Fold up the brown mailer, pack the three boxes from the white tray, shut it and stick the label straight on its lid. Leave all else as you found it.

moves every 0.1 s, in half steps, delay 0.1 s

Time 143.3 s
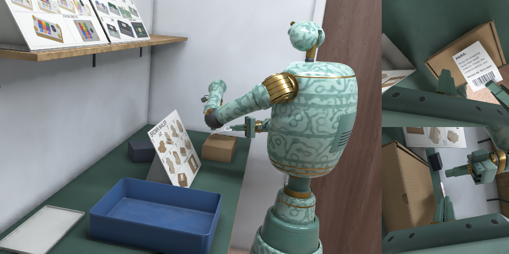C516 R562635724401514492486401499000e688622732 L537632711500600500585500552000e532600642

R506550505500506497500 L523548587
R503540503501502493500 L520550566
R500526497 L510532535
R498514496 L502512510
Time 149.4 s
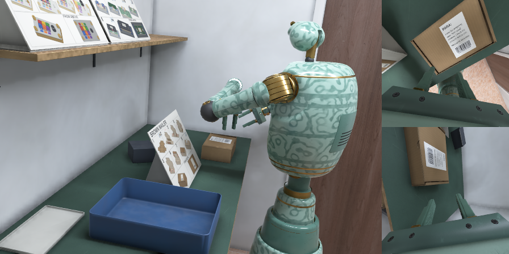C516 R580633755415553496447415497051e698593758 L557628705500600500585500552050e527592642

hold
hold
hold
hold
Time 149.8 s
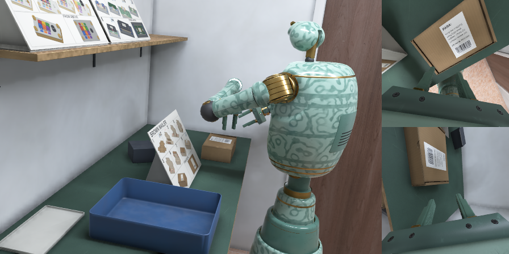C516 R580632755415553496447415497051e698593758 L557628705500600500585500552050e527592642

hold
hold
hold
hold
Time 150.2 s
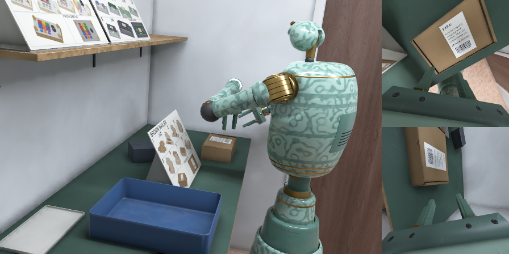C516 R580632755415553496447415497051e698593758 L557628705500600500585500552050e527592642

done
